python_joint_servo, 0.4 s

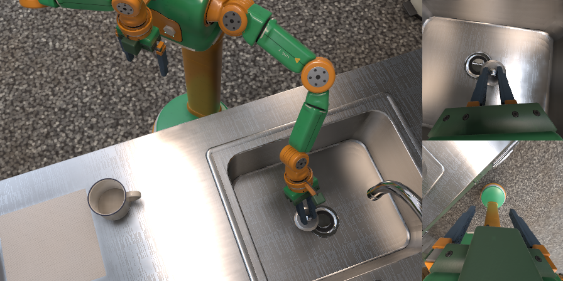R joints 119 3 -77 103 -58 96 -75, 227 28 1082, 0 0 -100, 0 -100 0, 80. L joints 32 81 -72 79 -136 39 91, 321 532 798, 28 46 -84, 86 -50 1, 20. Torso joints 809. Camera 626 392 1925, -32 -16 -93, -44 90 0
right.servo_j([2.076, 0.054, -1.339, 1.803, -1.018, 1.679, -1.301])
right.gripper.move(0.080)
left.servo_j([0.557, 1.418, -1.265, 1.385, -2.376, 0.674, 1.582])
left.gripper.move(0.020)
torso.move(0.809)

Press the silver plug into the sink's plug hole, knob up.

right.servo_j([2.076, 0.052, -1.339, 1.801, -1.018, 1.679, -1.301])
left.servo_j([0.546, 1.414, -1.271, 1.346, -2.358, 0.636, 1.560])
left.gripper.move(0.000)
